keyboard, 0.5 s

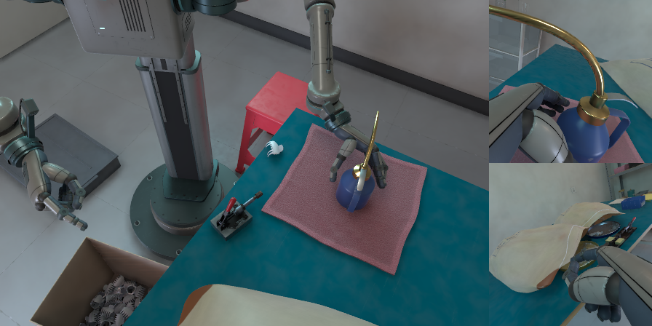R -284 588 361, 85 53 -3, -3 0 -100, 0, tips 33 78 94, 29 110 116, 5 29 74, -8 26 68, -19 29 64. L 265 729 498, -14 58 -81, -99 0 17, 93, tips 15 10 122, 21 -104 119, 4 -105 123, -13 -106 120, -28 -101 99. Camera 1541, 0 80 60, 100 0 0

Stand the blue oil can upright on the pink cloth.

L> d13 r31 w73
